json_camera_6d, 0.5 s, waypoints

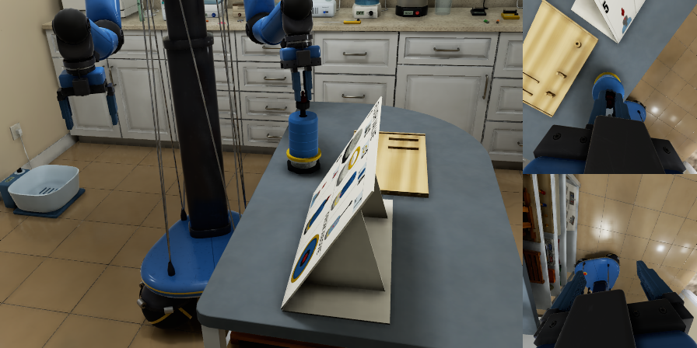R -403 -127 1249, 5 88 47, -99 11 -10, 94. L 106 -200 1344, 9 97 24, -98 12 -12, 17. Base. Camera 669, -5 -88 -47
{"right": {"position": [-0.403, -0.127, 1.249], "rotation": [0.145, 0.459, -0.877, -0.988, 0.112, -0.104], "gripper": 0.094}, "left": {"position": [0.106, -0.200, 1.344], "rotation": [0.149, 0.229, -0.962, -0.985, 0.123, -0.123], "gripper": 0.017}, "base": [0.000, 0.000, 0.000]}

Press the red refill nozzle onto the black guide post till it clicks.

{"right": {"position": [-0.403, -0.126, 1.249], "rotation": [0.145, 0.459, -0.877, -0.988, 0.112, -0.104], "gripper": 0.094}, "left": {"position": [0.106, -0.198, 1.346], "rotation": [0.149, 0.229, -0.962, -0.985, 0.123, -0.123], "gripper": 0.000}, "base": [0.000, 0.000, 0.000]}
